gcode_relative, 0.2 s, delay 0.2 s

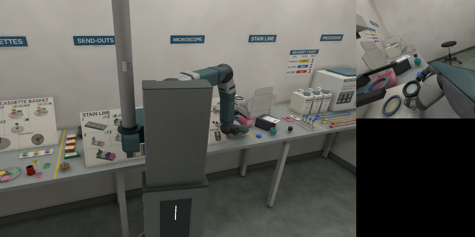R 436 -532 70, 83 -25 -51, -29 -96 0, 27, tips 15 17 124, 15 73 125, 6 45 63. Base. Camera -853 121 796, 89 -15 -43, -15 -99 3

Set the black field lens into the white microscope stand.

G91 G1 X21.0 Y3.3 Z-1.2 A0.1 B0.2 C1.8 S11.5
